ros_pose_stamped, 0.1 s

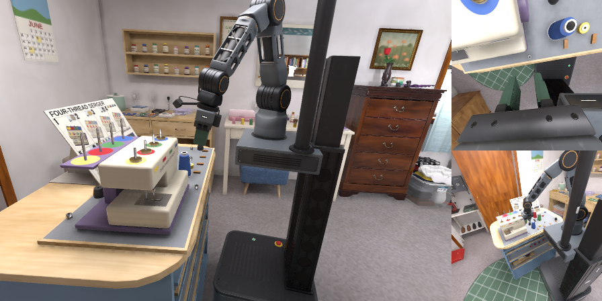R 281 307 200, 20 3 -98, 16 -99 0, 28. Base. Camera 71 963 406, 18 -93 -33, -98 -20 5
pose: {position: {x: 0.2809, y: 0.3068, z: 0.2003}, orientation: {x: -0.991, y: -0.082, z: -0.101, w: 0.007}}
gripper: {position: 0.0281}
base: {forward: 0.0000, left: 0.0000, turn_left: 0.000}

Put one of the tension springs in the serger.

pose: {position: {x: 0.2631, y: 0.2975, z: 0.1551}, orientation: {x: -0.987, y: -0.082, z: -0.140, w: 0.008}}
base: {forward: 0.0000, left: 0.0003, turn_left: 0.000}
